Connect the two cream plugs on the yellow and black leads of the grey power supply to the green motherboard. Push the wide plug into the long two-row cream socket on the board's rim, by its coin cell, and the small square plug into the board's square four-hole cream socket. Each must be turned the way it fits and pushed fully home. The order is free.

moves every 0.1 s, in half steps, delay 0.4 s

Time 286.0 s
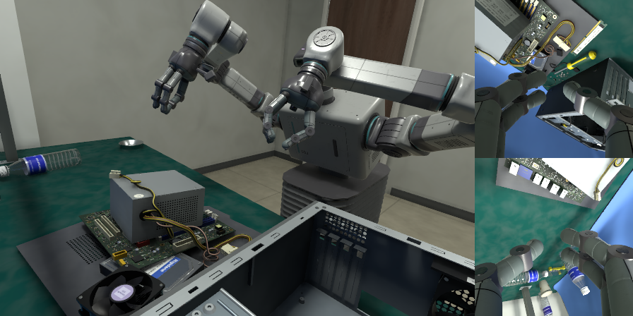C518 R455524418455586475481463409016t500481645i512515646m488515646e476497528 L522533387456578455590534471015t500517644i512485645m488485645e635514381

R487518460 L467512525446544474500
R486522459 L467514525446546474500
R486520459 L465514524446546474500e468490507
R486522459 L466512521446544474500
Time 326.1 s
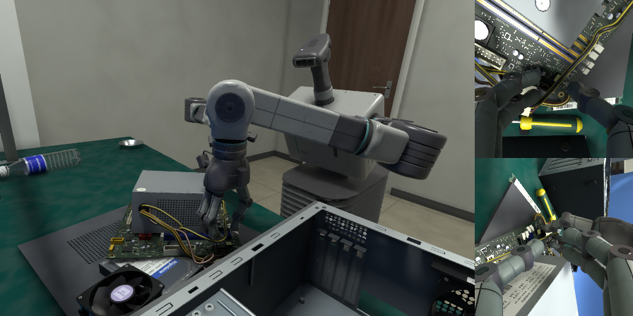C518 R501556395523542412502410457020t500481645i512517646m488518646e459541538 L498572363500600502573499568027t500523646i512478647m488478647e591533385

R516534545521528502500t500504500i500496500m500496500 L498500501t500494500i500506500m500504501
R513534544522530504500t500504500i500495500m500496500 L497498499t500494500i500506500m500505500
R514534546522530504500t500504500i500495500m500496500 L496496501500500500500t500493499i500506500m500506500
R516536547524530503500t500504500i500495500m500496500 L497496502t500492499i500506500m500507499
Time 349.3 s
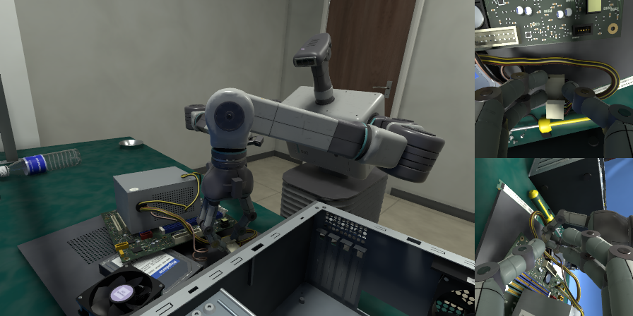C518 R504558391519538409487409460018t500482646i512517646m488517647e460548534 L499574359502600500589499545014t500517644i512486646m488487646e590535385

R496502473498496480500 L507458495505484494500
R499500477496496481500 L508462497504486495500
R498498482497498485500 L506470498502488496500
R502500489499498491500 L503478501502492496500
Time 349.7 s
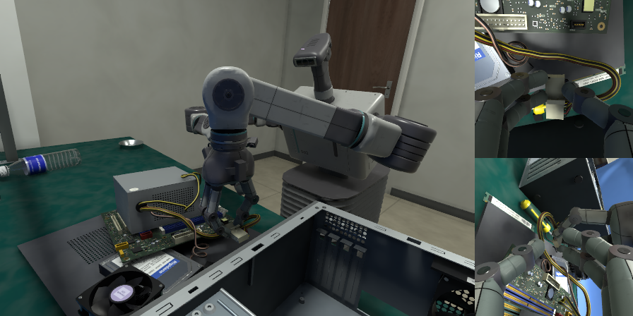C518 R503558385528532409474412461018t500482646i512517646m488517647e461550531 L500566358506600503584494554014t500517644i512486646m488487646e587531388

L502488503
R503498501
hold
L504498502
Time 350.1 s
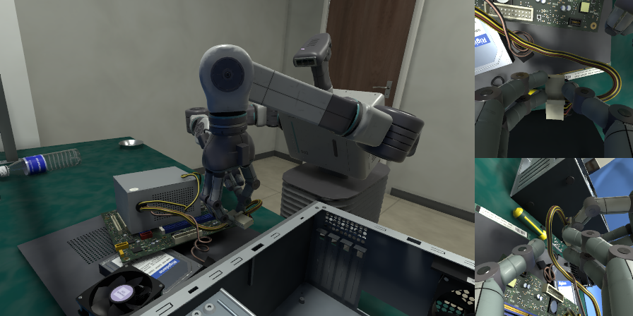C518 R502559380533527410465415462018t500482646i512517646m488517647e462550528 L501559357509599506578489562014t500517644i512486646m488487646e582527392

hold
hold
hold
hold
R502500503
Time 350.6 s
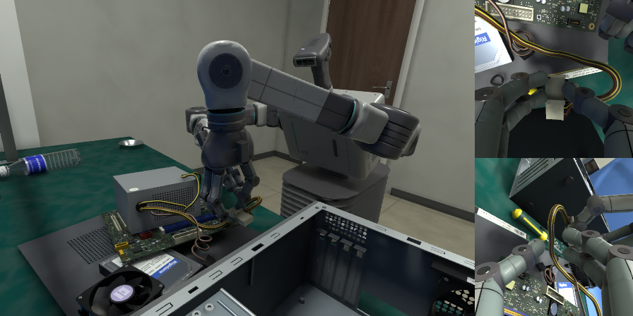C518 R502559379534526410464415462018t500482646i512517646m488517647e462549527 L501558357510599507577488562014t500517644i512486646m488487646e580526393

R503500505 L503500505
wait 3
R507500495501498497500
R509502489501496497500e506478481
R512506479501494497500e510468472
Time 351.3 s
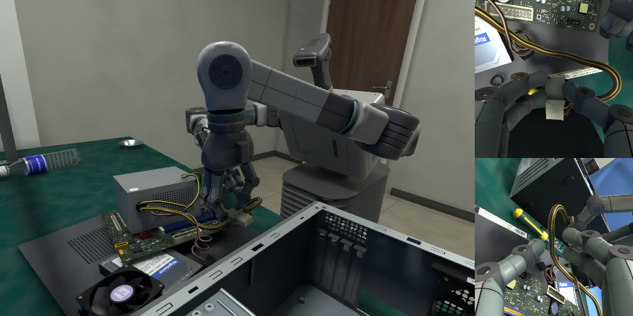C518 R502559380534526410464415462018t500482646i512517646m488517647e462550527 L501559357510599507577488562014t500517644i512486646m488487646e580526393

R514508474499494496500e512466465
R514510471501492494500e516476460 Le488496508
R514510471501492494500e518496459
R514504478501494497500 L504494502
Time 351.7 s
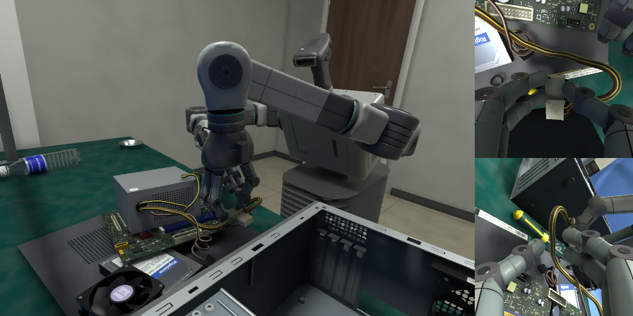C518 R503560378535526410464415461018t500482646i512517646m488517647e463548526 L501558357510599507577488562014t500517644i512486646m488487646e580526393

R514504485501496497500
hold
R504500499
hold
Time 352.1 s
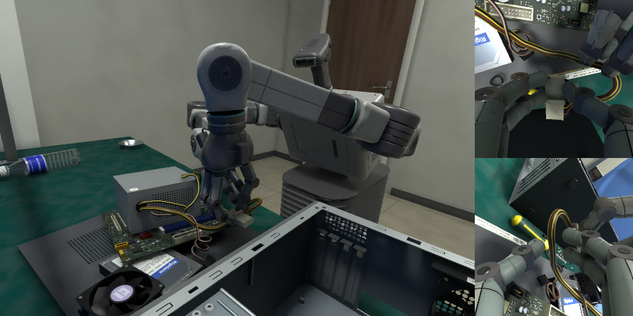C518 R505562372541525412463417459018t500482646i512517646m488517647e465543519 L501559357510599506577488562014t500517644i512486646m488487646e581525393

Rt500505500i500495500m500495500
hold
Rt500505500m500495500
Rt500505500i500495500m500494500
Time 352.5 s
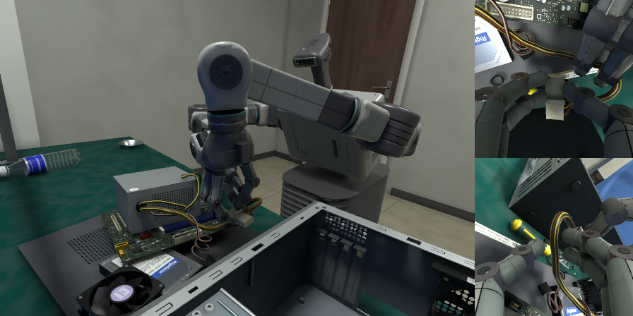C518 R506563370543525413463417458018t500482646i512517646m488517647e467545517 L501559357510599507577488562014t500517644i512486646m488487646e581525393

Rt500505500i500495500m500494500
Rt500505500i500495500m500494500
Rt500507499i500495500m500492499
Rt500502499i500494500m500496499
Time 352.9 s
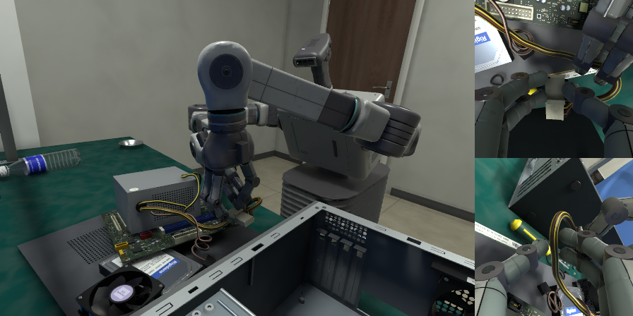C518 R506563370543525413463417458009t500486646i512513646m488513647e467545517 L501558357510599507577488562014t500517644i512486646m488487646e581525393

Ri500493499
Ri500492499
Rt500505498i500494499m500495498
Rt500511496i500493497m500491497
Rt500517493i500489494m500486494
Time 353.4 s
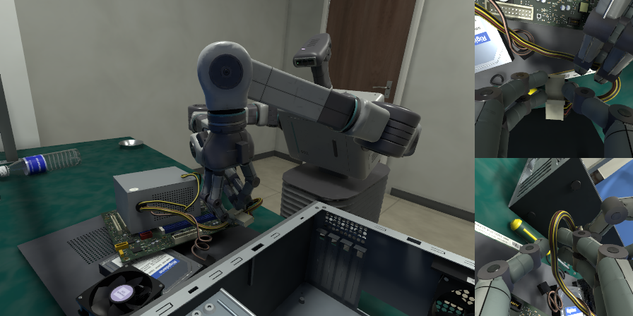C518 R506563370543525413463417458005t500488647i512509648m488511649e467545517 L501558357510599507577488562014t500517644i512486646m488487646e581525393

Rt500521490i500485492m500483492
hold
Ri500485493
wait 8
R503494505
hold
hold
hold
L503498505
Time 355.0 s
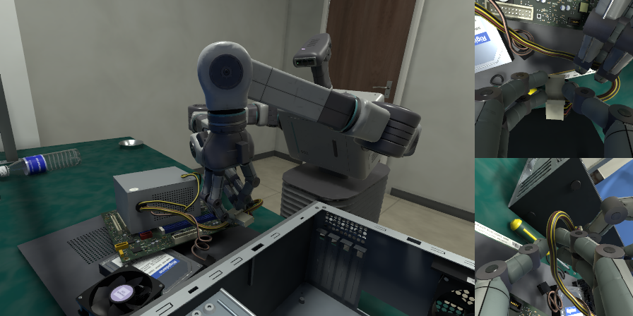C518 R506563370543525413463417458004t500487647i512507648m488510648e467545517 L501558357510599507577488562014t500517644i512486646m488487646e581525393

L503500505500502500500
L503502505501504502500
L503502505501506502500
L505504507501508502500
L505504507500508500500m500518492
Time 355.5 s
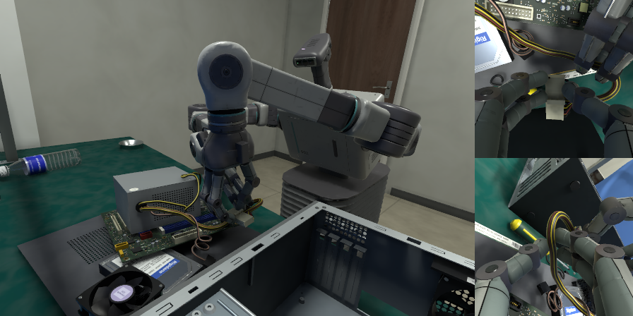C518 R506563370543525413463417458004t500487647i512507648m488510648e467545517 L501558357510599506577488562014t500517644i512486646m488487646e581525393

L503504505502506499500t500482492i500513494m500512494
L503502505502506499500t500496498i500501498m500500498
Lt500505501i500493501m500492501
Lt500507501i500492501m500491501
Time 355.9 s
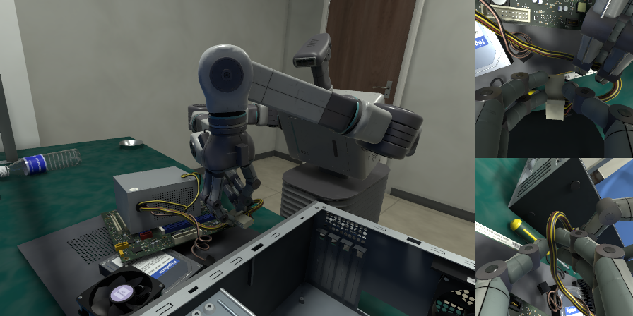C518 R506563370543525413463417458004t500487647i512507648m488510648e467545517 L501560357509599507580488559014t500517644i512486646m488487646e582525392

Lt500507501i500492501m500492501
L502496503i500496500m500496500
L502494503498500504500t500501500i500499500m500499500
L502490503496500505500
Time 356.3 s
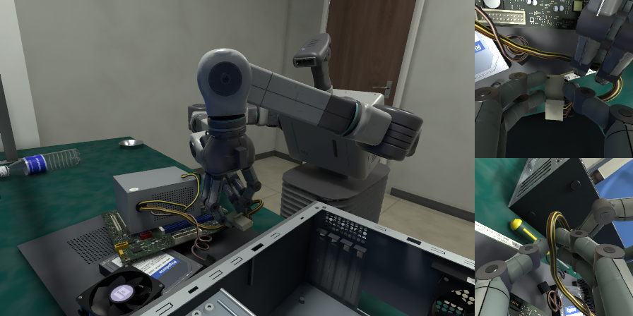C518 R506563370543525413463417458004t500487647i512507648m488510648e467545517 L501561357510599507582487555017t500518644i512484646m488484646e582526392

L504484502495500506500
L502480503493500507500
L504476499489502512500
L507474495485504517500
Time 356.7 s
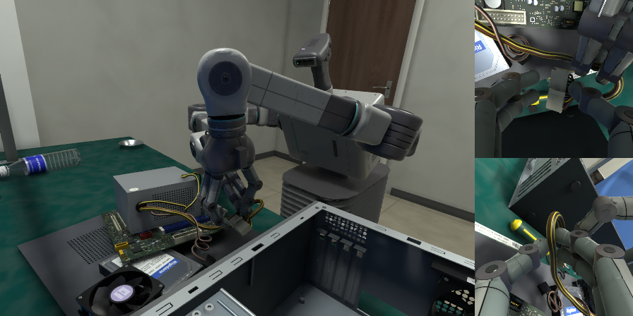C518 R506563370543525413463417458004t500487647i512507648m488509648e467545517 L501560357510599507582488555030t500524645i512477647m488477647e582526392

L510472490483506524500
L514474488477508530500
L519480489474512533500
L525488495473512535500
